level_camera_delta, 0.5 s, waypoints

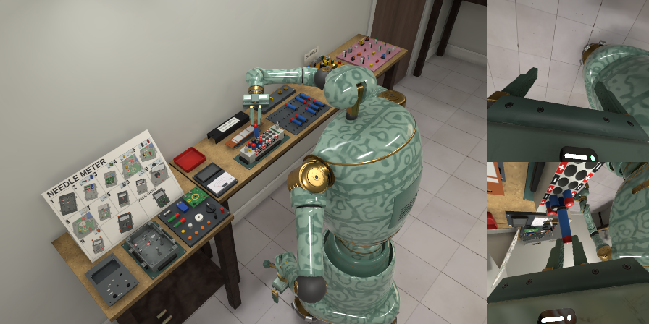R -21 1034 1234, -6 51 -86, 100 -2 -8, 17. L 68 1486 714, 0 100 0, 70 0 71, 110. Base. Camera 1983, -5 71 70, 100 7 0

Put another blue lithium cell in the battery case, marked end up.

R501536501500500501494 L500500500
